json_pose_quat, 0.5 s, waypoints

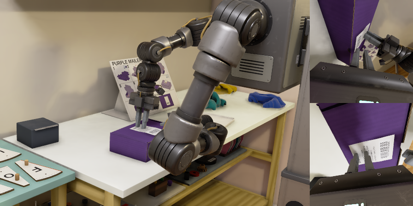R 526 19 888, 2 11 -99, -100 -5 -3, 18. L 412 24 908, 88 -35 -32, 35 2 94, 12. Camera -382 1250 1390, 55 -80 -26, -81 -58 6
{"right": {"position": [0.526, 0.019, 0.888], "rotation": [0.046, -0.725, 0.687, 0.028], "gripper": 0.018}, "left": {"position": [0.412, 0.024, 0.908], "rotation": [0.506, 0.638, 0.502, 0.291], "gripper": 0.012}}

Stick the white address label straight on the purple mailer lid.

{"right": {"position": [0.482, 0.015, 0.901], "rotation": [0.045, -0.725, 0.687, 0.029]}, "left": {"position": [0.372, 0.119, 0.934], "rotation": [0.508, 0.634, 0.504, 0.292], "gripper": 0.052}}
